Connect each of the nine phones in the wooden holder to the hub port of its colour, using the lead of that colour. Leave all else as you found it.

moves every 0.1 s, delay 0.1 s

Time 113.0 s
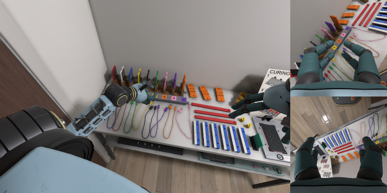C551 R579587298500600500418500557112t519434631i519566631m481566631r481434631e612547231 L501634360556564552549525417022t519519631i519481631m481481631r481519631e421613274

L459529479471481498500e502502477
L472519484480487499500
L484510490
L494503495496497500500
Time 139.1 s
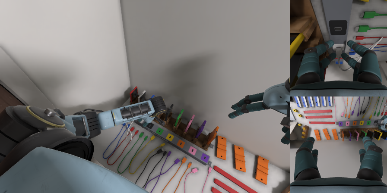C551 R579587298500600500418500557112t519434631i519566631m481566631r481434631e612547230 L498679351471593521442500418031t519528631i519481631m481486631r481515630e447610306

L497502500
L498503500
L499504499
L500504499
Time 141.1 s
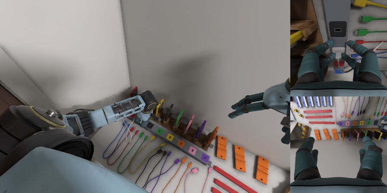C551 R579587298500600500418500557112t519434631i519566631m481566631r481434631e612547230 L497681352489599508442500418031t519528631i519481632m481486631r481514630e441609306

Lm500493500r500507500
Lm500494499r500506499
hold
Lm500496500r500505500
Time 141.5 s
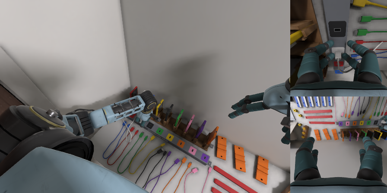C551 R579587298500600500418500557112t519434631i519566631m481566631r481434631e612547230 L497681352490599508442500418030t519528631i519481631m481481630r481518629e441609306

Lm500499501r500502501
Lm500500501
Lm500501501
Lr500499501
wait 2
L499489497500499500500t500495500m500501500
L498479494499497499500r500499500
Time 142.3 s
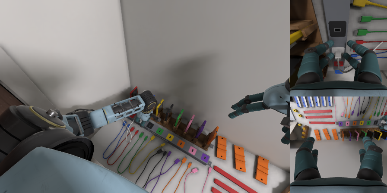C551 R579587298500600500418500557112t519434631i519566631m481566631r481434631e612547230 L497681352490599508443500418030t519528631i519481631m481480631r481520631e440609306

L493469492498490496500t500495500
L487466490497483493500t500494500e476494497
L481470490497476490500t500496499i500505498m500506498r500495499
L476478491497471489500t500497500i500499500m500501500r500500501
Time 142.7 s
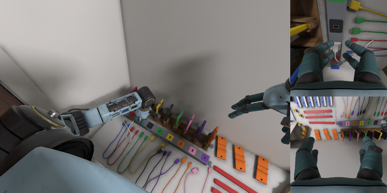C551 R579587298500600500418500557112t519434631i519566631m481566631r481434631e612547230 L494670349495600504454501411023t519521631i519481631m481480631r481519631e432608304

L473486493498468488500i500499500
L471490494500467487500m500498501r500502501
L471493495501468486500r500501500
L471496496502468485500
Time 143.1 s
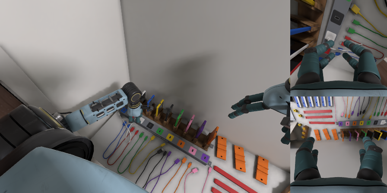C551 R579587298500600500418500557112t519434631i519566631m481566631r481434631e612547230 L486665347509600503492504400021t519519631i519481631m481482631r481519632e420607295

L471499498503469484500m500499500
L471501499504470483500
L471502500505471482500
L471504501507472481500
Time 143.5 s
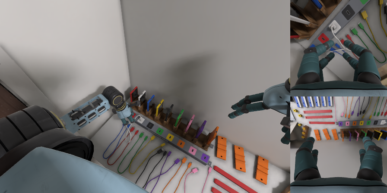C551 R579587298500600500418500557112t519434631i519566631m481566631r481434631e612547231 L476665347527595513531505405022t519519631i519481631m481481631r481519631e411606279

L471506502509473480500
L471508502511473481500
L471509501513473481500
L473510501514474482500
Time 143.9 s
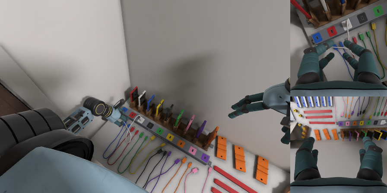C551 R579587298500600500418500557112t519434631i519566631m481566631r481434631e612547231 L466667349541585534561502421022t519519631i519481631m481481631r481519631e411605260

L476509501514477485500
L480508500513480489500
L486506499510485492500
L490505499508489494500
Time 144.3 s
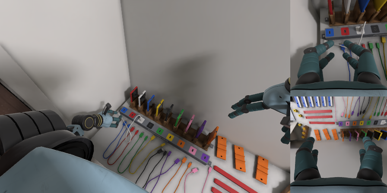C551 R579587298500600500418500557112t519434631i519566631m481566631r481434631e612547231 L458670350542570558581500441022t519519631i519481631m481481631r481519631e416605248

hold
hold
hold
hold
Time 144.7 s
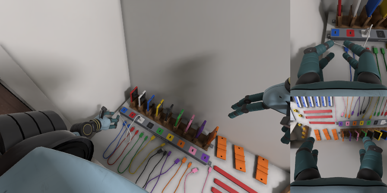C551 R579587298500600500418500557112t519434631i519566631m481566631r481434631e612547231 L456671350540565565585500447022t519519631i519481631m481481631r481519631e417605246

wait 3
L500499499
hold
L500499499
hold
hold
L502499500501499499500
L508497504503499496500
L519494510507498492500
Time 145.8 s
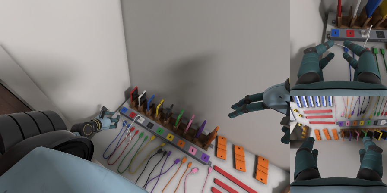C551 R579587298500600500418500557112t519434631i519566631m481566631r481434631e612547231 L457670351541563566585499448022t519519631i519481631m481481631r481519631e417606246

L531490518513495487500
L537486525517490483500
L536486528518484481500
L527490527517478483500e510514524
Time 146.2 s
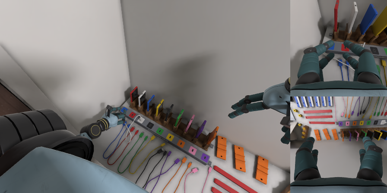C551 R579587298500600500418500557112t519434631i519566631m481566631r481434631e612547231 L469666359543543580589492456022t519519631i519481631m481481631r481519631e420609251

L515499522514472487500e510513527
L500512515508468493500e510512528
L488523505502466499500e512511527
L481531495496467505500e512509525
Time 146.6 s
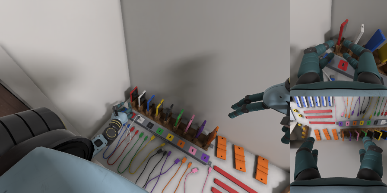C551 R579587298500600500418500557112t519434631i519566631m481566631r481434631e612547231 L470668366515528595598485489022t519519631i519481631m481481631r481519631e423614260

L478532487492470509500e511507522
L478529484491476511500e509505519
L481522484492482510500e507504514
L488513489494489507500e505503508
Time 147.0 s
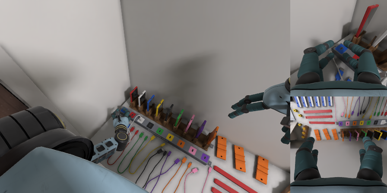C551 R579587298500600500418500557112t519434631i519566631m481566631r481434631e612547231 L462678361482536592598496521022t519519631i519481631m481481631r481519631e426616267

L494506494e503501504
hold
hold
hold
L500501502499500500500t500499500i500501500m500502500r500498500
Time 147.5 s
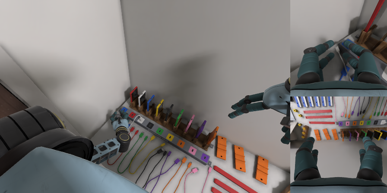C551 R579587298500600500418500557112t519434631i519566631m481566631r481434631e612547231 L461680360477538590597500525022t519519631i519481631m481481631r481519631e427616268

L500503504t500494498i500508497m500509497r500491497
L499507508498500500500t500497500i500503500m500503500r500497500
L498510509498500500500t500494498i500509497m500509497r500491497
L498511508498500499500t500501501i500498501m500498501r500502501
